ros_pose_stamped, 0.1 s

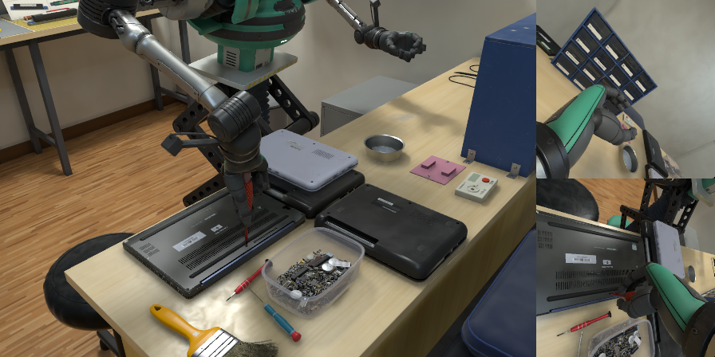R 340 -523 84, 27 -11 -96, -61 75 -26, 10, tips 15 32 124, 24 58 126, 6 56 124, -10 44 56, -22 42 50. L 363 212 207, 37 -93 -2, -93 -36 -3, 42, tips 15 -18 124, 23 -75 126, 6 -75 125, -10 -40 66, -21 -39 60. Base. Camera 765 -1092 584, -47 72 -51, 84 54 -2
right_pose: {position: {x: 0.3401, y: -0.5232, z: 0.0840}, orientation: {x: -0.341, y: 0.929, z: -0.101, w: 0.107}}
right_gripper: {position: 0.0098}
right_thumb: {thumb_x: 0.0155, thumb_y: 0.0325, thumb_z: 0.1242}
right_index: {index_x: 0.0238, index_y: 0.0581, index_z: 0.1255}
right_middle: {middle_x: 0.0060, middle_y: 0.0564, middle_z: 0.1244}
right_ring: {ring_x: -0.0101, ring_y: 0.0440, ring_z: 0.0559}
right_little: {little_x: -0.0216, little_y: 0.0423, little_z: 0.0504}
left_pose: {position: {x: 0.3626, y: 0.2118, z: 0.2068}, orientation: {x: 0.583, y: -0.412, z: 0.585, w: 0.385}}
left_gripper: {position: 0.0418}
left_thumb: {thumb_x: 0.0145, thumb_y: -0.0181, thumb_z: 0.1245}
left_index: {index_x: 0.0232, index_y: -0.0748, index_z: 0.1256}
left_middle: {middle_x: 0.0059, middle_y: -0.0749, middle_z: 0.1254}
left_ring: {ring_x: -0.0102, ring_y: -0.0404, ring_z: 0.0661}
left_little: {little_x: -0.0214, little_y: -0.0388, little_z: 0.0596}
base: {forward: 0.0000, left: 0.0000, turn_left: 0.000}

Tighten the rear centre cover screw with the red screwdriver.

right_pose: {position: {x: 0.3402, y: -0.5242, z: 0.0807}, orientation: {x: -0.258, y: 0.955, z: -0.107, w: 0.100}}
right_gripper: {position: 0.0006}
right_thumb: {thumb_x: 0.0160, thumb_y: 0.0493, thumb_z: 0.1191}
right_index: {index_x: 0.0222, index_y: 0.0482, index_z: 0.1213}
right_middle: {middle_x: 0.0059, middle_y: 0.0519, middle_z: 0.1224}
right_ring: {ring_x: -0.0099, ring_y: 0.0436, ring_z: 0.0557}
right_little: {little_x: -0.0212, little_y: 0.0424, little_z: 0.0505}
left_pose: {position: {x: 0.3632, y: 0.2113, z: 0.2067}, orientation: {x: 0.584, y: -0.412, z: 0.584, w: 0.385}}
left_gripper: {position: 0.0420}
left_thumb: {thumb_x: 0.0146, thumb_y: -0.0182, thumb_z: 0.1245}
left_index: {index_x: 0.0232, index_y: -0.0749, index_z: 0.1255}
left_middle: {middle_x: 0.0059, middle_y: -0.0750, middle_z: 0.1254}
left_ring: {ring_x: -0.0102, ring_y: -0.0405, ring_z: 0.0656}
left_little: {little_x: -0.0211, little_y: -0.0388, little_z: 0.0596}
